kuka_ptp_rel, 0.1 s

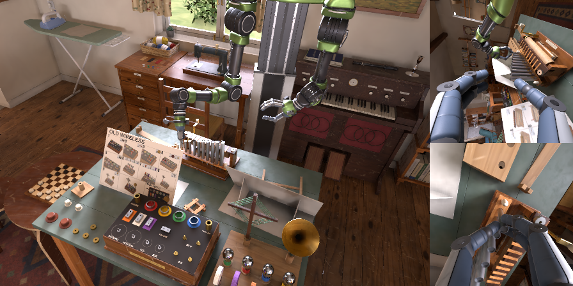R joints 43 -2 110 28 -88 127, 369 -458 167, -9 -2 -100, -97 -23 9, 1, tips 0 -10 144, 12 8 146, -12 8 146. L joints -16 -15 138 35 -108 -50, 316 -42 357, 12 -96 -27, -9 26 -96, 44, tips 0 31 145, 12 -31 147, -12 -30 147. Torso joints 729. Base. Camera 1523 -110 1133, -76 -11 -64, -17 99 3

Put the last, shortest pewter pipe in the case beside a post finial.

R: PTP_REL {A1 0.07, A2 0.21, A3 -0.43, A4 0.06, A5 0.04, A6 0.51}
R: GRIP(0.5)
L: GRIP(44.2)
